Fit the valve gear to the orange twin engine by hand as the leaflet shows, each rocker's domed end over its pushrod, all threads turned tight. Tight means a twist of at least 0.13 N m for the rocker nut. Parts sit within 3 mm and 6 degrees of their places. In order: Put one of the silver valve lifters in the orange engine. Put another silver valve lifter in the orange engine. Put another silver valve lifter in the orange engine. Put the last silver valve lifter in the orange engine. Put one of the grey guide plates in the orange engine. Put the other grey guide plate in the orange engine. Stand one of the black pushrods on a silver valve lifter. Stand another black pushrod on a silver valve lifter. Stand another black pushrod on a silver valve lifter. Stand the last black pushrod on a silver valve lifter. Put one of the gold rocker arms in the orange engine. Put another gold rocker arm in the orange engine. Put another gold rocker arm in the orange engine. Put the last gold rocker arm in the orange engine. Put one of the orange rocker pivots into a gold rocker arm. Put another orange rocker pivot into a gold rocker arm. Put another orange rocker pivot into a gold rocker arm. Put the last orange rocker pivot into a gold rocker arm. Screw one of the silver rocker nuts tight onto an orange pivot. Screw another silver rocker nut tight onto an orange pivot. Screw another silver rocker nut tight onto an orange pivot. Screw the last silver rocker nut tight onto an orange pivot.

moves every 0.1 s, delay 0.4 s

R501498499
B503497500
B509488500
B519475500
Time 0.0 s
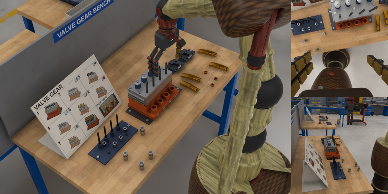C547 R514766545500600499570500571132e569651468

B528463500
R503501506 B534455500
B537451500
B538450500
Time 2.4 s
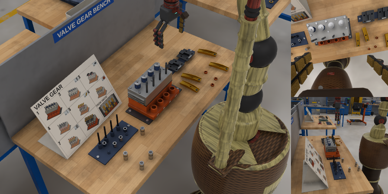C547 R519766591501600499570500572132e574651514

R485537468501498502460
R483539466502497502460
R483540465502497503460
R483540465502497503460
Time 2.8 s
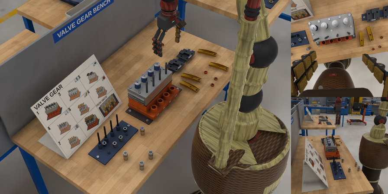C547 R516774584500600500569500572110e573651513

R484540466502497503460
R483540466502496503466
R483540466501496504500
R483540465501496504500
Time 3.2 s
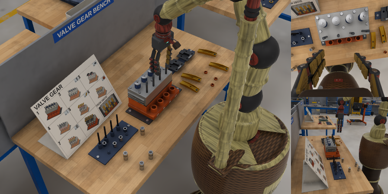C547 R510789572499600502567499574077e570653513

R484540466501496504500
R484540466502496503500
R484541466502497503500
R483541466501497503500
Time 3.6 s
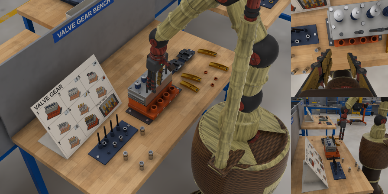C547 R503807556495600505563499578036e562657514

R484540468500498503500
R486538471500498503500
R489532477
R493524483
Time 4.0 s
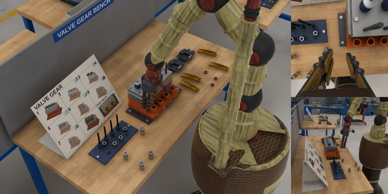C547 R496824543491599508559499580034e551663514

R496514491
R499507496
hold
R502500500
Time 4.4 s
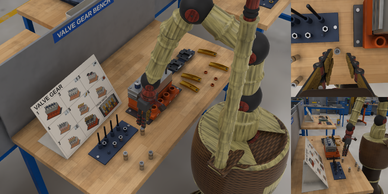C547 R491839532489599508558499582034e538673513

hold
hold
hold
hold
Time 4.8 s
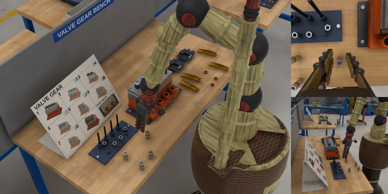C547 R490842530489599508558500582034e535676513

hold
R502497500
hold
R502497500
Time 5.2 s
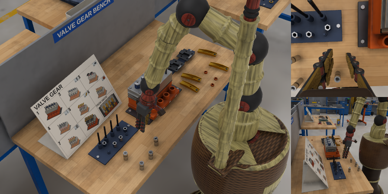C547 R490842530489599508558500582034e535676513

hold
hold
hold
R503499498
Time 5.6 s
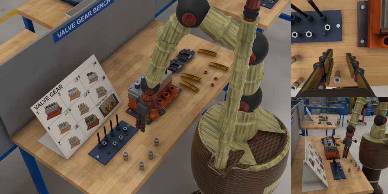C547 R490842530489599508558500582034e535676513

R505499496
R512499490500503500500
R518498483500507500500
R526499475500512500500
R529499471500516500500
R528499473500515500500
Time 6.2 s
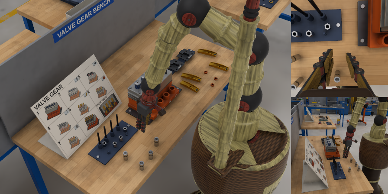C547 R490842530489599508558500582034e536676512

R523499478499512500500
R515500486499507500500
R509500492
hold
